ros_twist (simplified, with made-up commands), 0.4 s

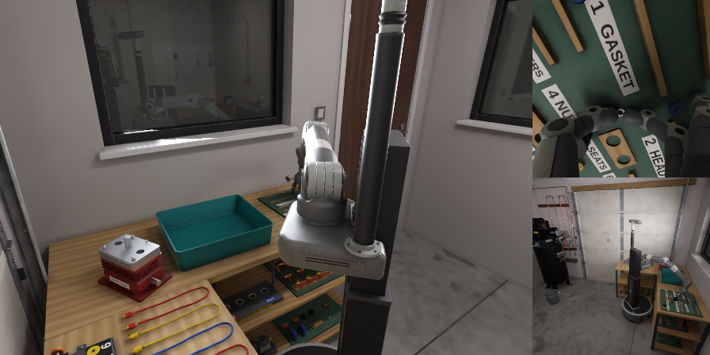R 213 -722 17, 1 -1 -100, 39 -92 1, 6, tips 0 -17 157, 30 116 165, 0 13 159, -30 116 164. Base. Camera 9 858 753, 24 -90 -35, -97 -25 0

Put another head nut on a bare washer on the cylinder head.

twist: {linear: {x: -0.001, y: 0.001, z: 0.014}, angular: {x: 0.00, y: 0.00, z: 0.00}}
gripper: {position: 0.000}
thumb: {thumb_x: 0.000, thumb_y: 0.002, thumb_z: 0.000}
index: {index_x: 0.000, index_y: -0.011, index_z: 0.005}
middle: {middle_x: 0.000, middle_y: -0.003, middle_z: 0.002}
ring: {ring_x: 0.000, ring_y: -0.003, ring_z: 0.002}
cmd_vel: {linear: {x: 0.000, y: 0.000}, angular: {z: 0.000}}
